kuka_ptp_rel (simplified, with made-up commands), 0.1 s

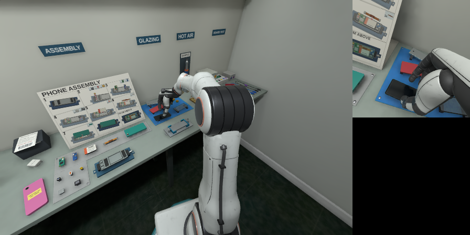R joints 10 17 96 26 50 -53, 697 28 56, -6 27 -96, 98 22 0, 26, tips 21 33 177, 21 99 178, 9 62 106, -14 57 94, -31 55 85. Torso joints 329. Camera 23 132 580, 73 -22 -65, -29 -96 0

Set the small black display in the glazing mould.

PTP_REL {A1 -0.05, A2 0.31, A3 0.02, A4 0.30, A5 -0.34, A6 -0.15}
